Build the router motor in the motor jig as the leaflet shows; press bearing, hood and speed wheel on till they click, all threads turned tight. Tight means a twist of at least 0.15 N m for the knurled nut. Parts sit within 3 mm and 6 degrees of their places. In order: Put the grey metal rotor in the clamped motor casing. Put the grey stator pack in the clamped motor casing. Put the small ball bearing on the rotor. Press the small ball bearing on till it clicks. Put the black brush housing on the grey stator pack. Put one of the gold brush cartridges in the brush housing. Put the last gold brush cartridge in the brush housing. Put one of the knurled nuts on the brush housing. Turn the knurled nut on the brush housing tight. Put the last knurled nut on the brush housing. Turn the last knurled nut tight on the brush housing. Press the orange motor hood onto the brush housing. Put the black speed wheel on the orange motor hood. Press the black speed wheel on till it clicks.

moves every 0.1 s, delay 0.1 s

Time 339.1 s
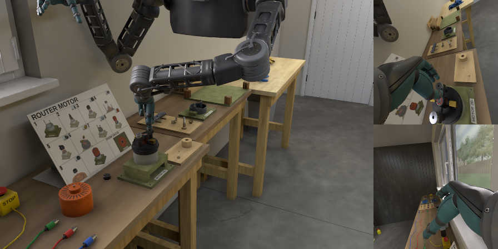C524 R397532542523562425426461445096t515488623i521606624m504606625r487607622e422590636 L464630544500600499520499402030t515476624i524431625m506431625r490460566e551563507

L500499501501452501500e539512500
L499499501501453500500e536526513
L500500501501454500500e531530520
L500501500500454500500
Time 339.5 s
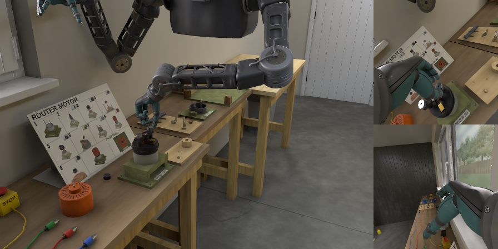C524 R397532542523562425426461445096t515488623i521606624m504606625r487607622e421591636 L464629544500600500579500439030t515476624i524431625m506431625r490460566e568569508

L500500499500453500500
L500500500500450500500
L500500500500445500500
L499500500499442500500
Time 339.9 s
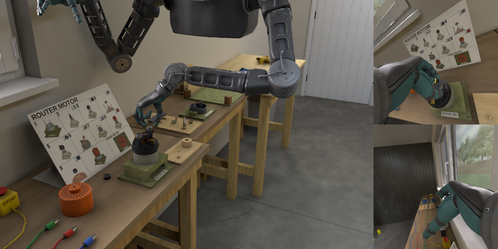C524 R397533542523562425426461445096t515488623i521606624m504606625r487607622e422590636 L464630544500600501600500504030t515476624i524431625m506431625r490460566e576582519

L499501500499440500500
L500500500500447500500e472522541
L501500500500460499500
L500500499499475499500
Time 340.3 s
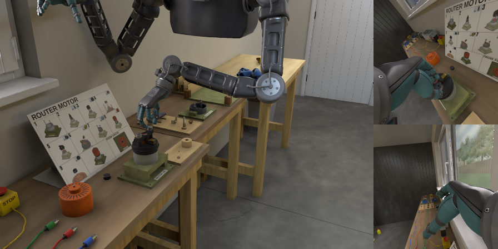C524 R397533543523562425426461445096t515488623i521606624m504606625r487607622e421591636 L464630545499600501565500576030t515476624i524431625m506431625r490460566e569595539

L500501501499489499500
L500502500e496499500
L500504500500500499500e499498497
L500506501
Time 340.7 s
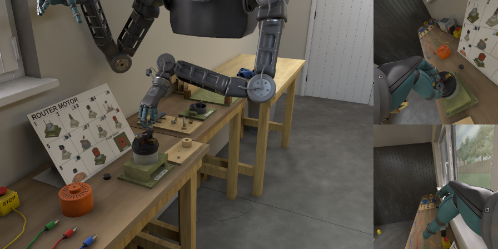C524 R397532543523562425426461445096t515488623i521606624m504606625r487607622e421591636 L464630544499600500546500589030t515476624i524431625m506431625r490460566e564596544

L500506500500500500500
L500505500
L500504500
hold
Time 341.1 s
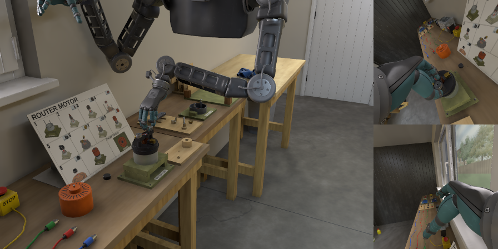C524 R397532542523562425426461445096t515488623i521606624m504606625r487607622e422590636 L464632544500600500546500589030t515476624i524431625m506431625r490460566e564596544

hold
hold
L500501499t500496500i500505500m500505500
L500502499
L500502499t500496500i500506500m500505500
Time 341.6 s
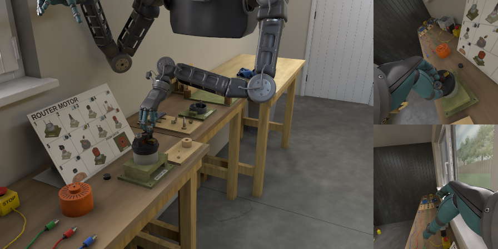C524 R397532542523562425426461445096t515488623i521606624m504606625r487607622e422590636 L464633544500600500546500589029t515476624i524432626m506432625r490460566e564596544

Lt500495500i500506500m500505500
Li500506500m500505500
Lt500495500i500506500m500505500
Lt500501500i500500499m500505500
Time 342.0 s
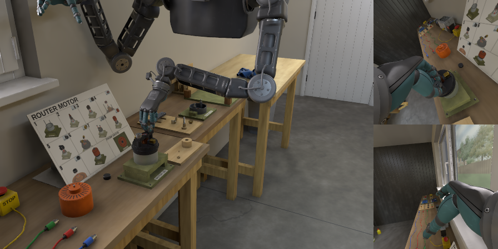C524 R397532542523562425426461445096t515488623i521606624m504606625r487607622e422590636 L464633544500600500546500589017t515471625i524439626m506439625r490460566e565596544

L500500500500501500500t500497499i499503499m500501499
L500501501500508500500t501485496i498509497m500506497r500500499
L500500501500515500500t502474490i498514495m499510494r500500497
L500500500500519500500t502476491
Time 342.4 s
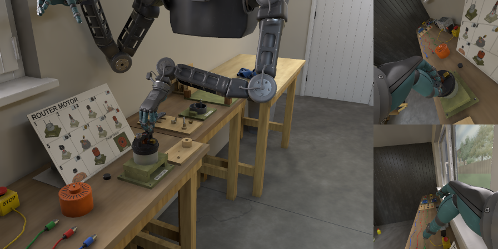C524 R397532542523562425426461445096t515488623i521606624m504606625r487607622e422590636 L464633544500600500550500586015t515470625i524440626m506441625r490460566e565596543

L500500500500520500500i497514495m499510495r500500497
L500500500500520500500t501476491m500510495r500500497
L500500501500520500500t500473489i497516494m500511495e510491481
L500500501500520500500t499470488i497518493m500512495r500500497
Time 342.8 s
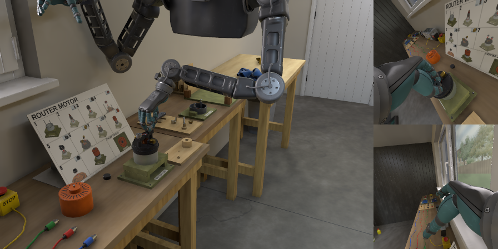C524 R397532542523562425426461445096t515488623i521606624m504606625r487607622e422590636 L464633544500600500572500569012t519468624i524440626m505443624r490459562e570593536

L500500501501518500500t497469486i497520492m500512494
L500500501501511500500r500499497
L499500501500505500500t495470487
L499499501
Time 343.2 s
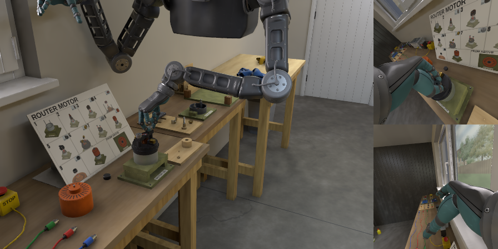C524 R397532542523562425426461445096t515488623i521606624m504606625r487607622e421591636 L465633544500600500586500550009t522466624i527441626m505444624r490459559e574590530

Lt493471487i493517493r500499498
hold
L499500501500506500500
L499500501500512500500t492471487i495519492r500499500
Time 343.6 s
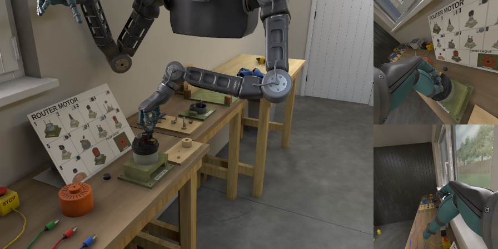C524 R397532542523562425426461445096t515488623i521606624m504606625r487607622e421591636 L464633544500600500587500549009t521466624i525440626m505443624r490458556e574590530

L499500501500514500500
L499500501500513500500t490471487
L500500501500509500500
hold
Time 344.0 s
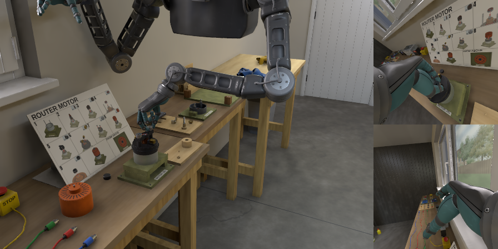C524 R397532543523562425426461445096t515488623i521606624m504606625r487607622e421591636 L464633544500600500594500533010t521466624i523442626m505441625r490457556e575587526

Lt489472487m500515493
hold
L501500498500501500500
L501500498500506500500t489472487i498517493m501516492
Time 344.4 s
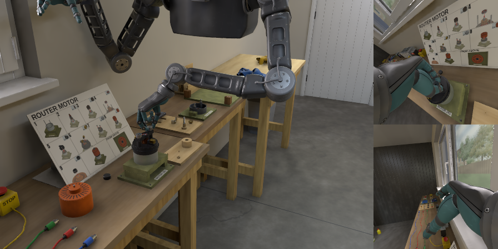C524 R397532543523562425426461445096t515488623i521606624m504606625r487607622e421591636 L464633545499600500595501530010t520466624i523442626m504441625r490457556e575587525

L501500498500511499500
L501500498500514499500t488472487e501487484
L501500497500514500500t487472487i497514494m502517491
L501500497500509500500
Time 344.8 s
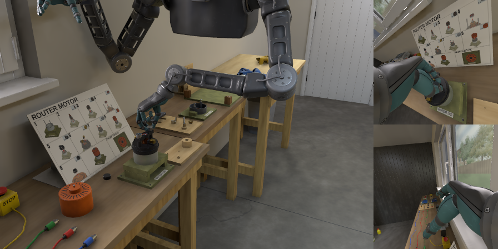C524 R397532543523562425426461445096t515488623i521606624m504606625r487607622e421591636 L464633545499600500599500515008t520466624i524444625m503441625r490457556e575584522

L501500497
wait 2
Lt494478491i498511496m502514493
Lt497492498i499504499m501505499
Lt500501500i500499500m500499500
Lt500503500i499497500m499497500
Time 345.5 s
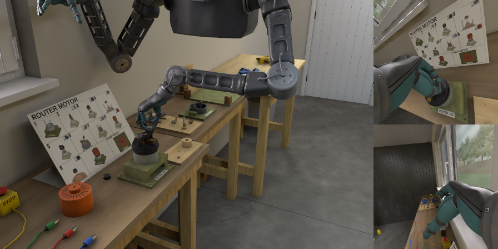C524 R397533543523562425426461445096t515488623i521606624m504606625r487607622e421591636 L464633544499600501599501510012t515468624i524442626m504440626r490457556e576582519

Lt500504499i499495499m499495499
Lt499508499i500489499m501490499r500502504
Lt500507500i500490499m502493500r500503506
Lt500504500i500494500m503496500r500503507
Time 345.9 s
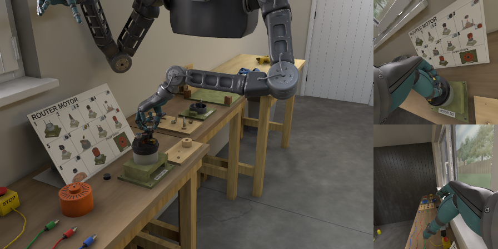C524 R397532542523562425426461445096t515488623i521606624m504606625r487607622e421591636 L464633544500600500600500510023t515473624i524435625m503434625r490457557e576582519

Li500499500m502500500r500501506
Lt500499500i500501500
L500499500
L500493500
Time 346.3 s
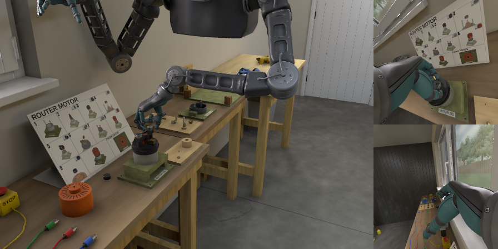C524 R397532542523562425426461445096t515488623i521606624m504606625r487607622e421591636 L464633544500600500600500510031t515476624i524430625m506430625r490460565e576582519

L500486500
L500485500
L500489500
L500495500
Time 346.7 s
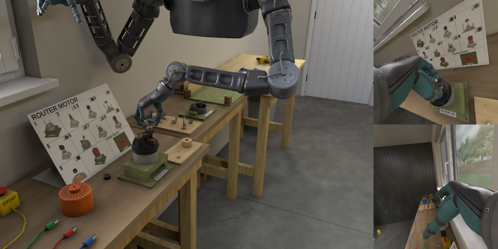C524 R397532542523562425426461445096t515488623i521606624m504606625r487607622e421590636 L464629544499600500600500510031t515476624i524430625m506430625r490460566e576581518

hold
hold
hold
B501500500
B509500500
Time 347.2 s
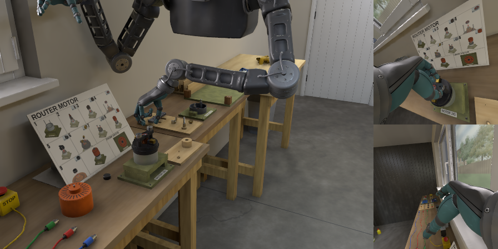C524 R397532542523562425426461445096t515488623i521606624m504606625r487607622e421591636 L464627544500600500600500510031t515476624i524430625m506430625r490460566e575581518

L500499500 B523500500
B538501500
B550501500
B557500499
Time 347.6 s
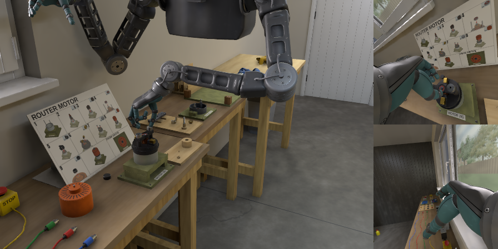C524 R392533533523562425426461445096t515488623i521606624m504606625r487607622e418591629 L459627534500600500600500510031t515476624i524430625m506430625r490460566e572581510

B558500499
B553501500
B543501500
B529500500
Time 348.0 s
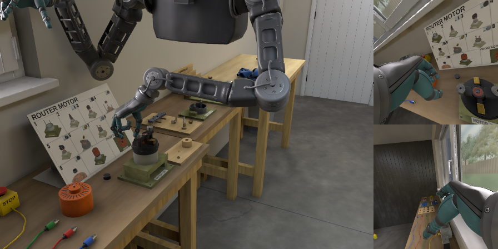C524 R381532511523562425426461445096t515488623i521606624m504606625r487607622e407591608 L448627513500600500600500510031t515476624i524430625m506430625r490460566e561581489

B512500500
hold
hold
hold
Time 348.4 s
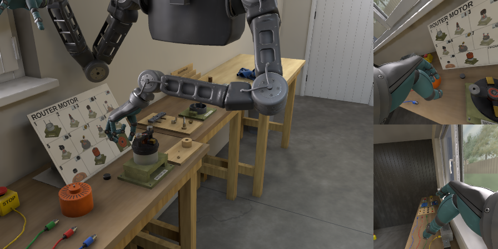C524 R379533507523562425426461445096t515488623i521606624m504606625r487607622e403590601 L446627509500600501600500509031t515476624i524430625m506430625r490460566e557581482

hold
hold
Lt500501501i500499501
Lt500507502i499491503m499509495
Lt500520502i496478502m499519480
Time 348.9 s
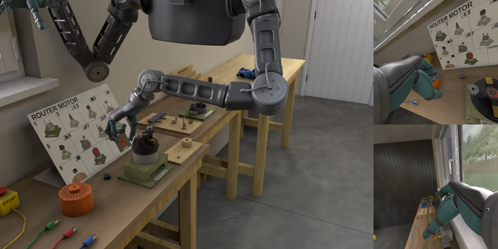C524 R379532507523562425426461445096t515488623i521606624m504606625r487607622e404591601 L446627509500600500600500510032t515477625i524429626m506431625r490460566e557581482

Lt500529500i495471499m500524462
Lt500528497i494475496m501515459
Li495486496m501507475
Lm501500488
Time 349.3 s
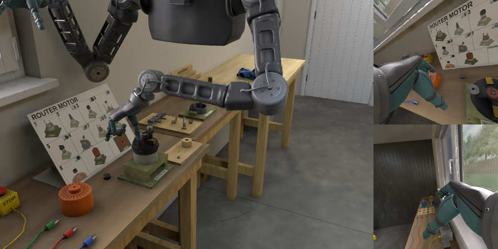C524 R379532507523562425426461445096t515488623i521606624m504606625r487607622e403591601 L446627509500600500600500510066t515507624i518397625m506456582r490460566e557581482

Lt500503499m500500495
hold
hold
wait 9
L497502497502497501500t500485502i499511501
